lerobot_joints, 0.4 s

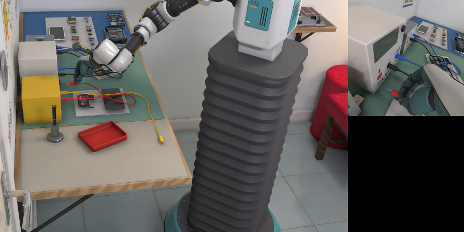R joints -16 52 100 11 -98 150, 283 -613 51, 28 -27 -92, -69 -73 0, 0, tips 18 40 123, 22 53 124, 7 54 127, -10 43 56, -22 42 51. Torso joints 436. Base. Camera 1596 434 1020, -75 -35 -56, -47 88 8
{"j1.pos": -16.3, "j2.pos": 51.7, "j3.pos": 99.8, "j4.pos": 10.8, "j5.pos": -97.9, "j6.pos": 149.8, "grip.pos": 0, "thumb_x.pos": 18.2, "thumb_y.pos": 40.3, "thumb_z.pos": 123.2, "index_x.pos": 22.5, "index_y.pos": 53.3, "index_z.pos": 123.9, "middle_x.pos": 6.6, "middle_y.pos": 54.0, "middle_z.pos": 126.7, "ring_x.pos": -10.1, "ring_y.pos": 43.0, "ring_z.pos": 55.9, "little_x.pos": -21.9, "little_y.pos": 41.6, "little_z.pos": 50.9, "t1.pos": 435.8, "forward.pos": 0.0, "left.pos": 0.0, "turn_left.pos": 0.0}

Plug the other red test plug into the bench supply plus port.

{"j1.pos": -18.5, "j2.pos": 47.2, "j3.pos": 102.1, "j4.pos": 4.1, "j5.pos": -94.9, "j6.pos": 147.5, "grip.pos": 0, "thumb_x.pos": 16.6, "thumb_y.pos": 52.5, "thumb_z.pos": 118.6, "index_x.pos": 21.8, "index_y.pos": 49.5, "index_z.pos": 122.4, "middle_x.pos": 5.6, "middle_y.pos": 42.7, "middle_z.pos": 120.4, "ring_x.pos": -10.6, "ring_y.pos": 42.7, "ring_z.pos": 55.4, "little_x.pos": -21.3, "little_y.pos": 41.1, "little_z.pos": 51.7, "t1.pos": 435.8, "forward.pos": 0.0, "left.pos": 0.0, "turn_left.pos": 0.0}
